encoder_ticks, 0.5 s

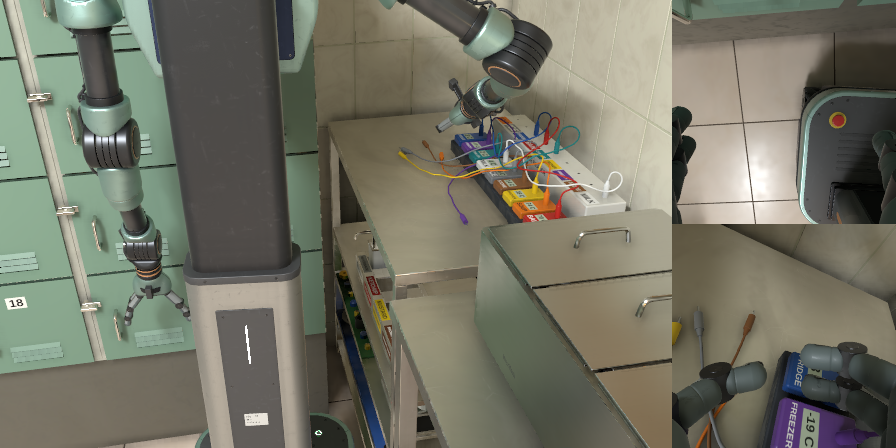R joints -31 57 92 109 -3 9, 469 -506 995, 84 8 -53, 32 -87 38, 22, tips 0 -20 129, 12 19 131, -12 19 130. L joints -6 2 32 -1 -18 91, 216 263 608, 15 3 -99, 0 -100 -3, 126, tips 0 75 145, 12 -74 147, -12 -74 147. Torso joints 907. Base. Camera -1195 -137 1641, 87 -3 -49, -5 -100 -3
1694,2698,3095,3287,2009,2149,22,0,-20,129,12,19,131,-12,19,130,1980,2068,2417,2040,1846,3079,126,0,75,145,12,-74,147,-12,-74,147,907,0,0,2048

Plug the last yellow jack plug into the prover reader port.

1869,2653,3017,3156,1610,1708,22,0,-21,129,12,19,131,-12,19,130,1980,2068,2417,2041,1846,3079,126,0,75,145,12,-74,147,-12,-74,147,907,0,0,2048
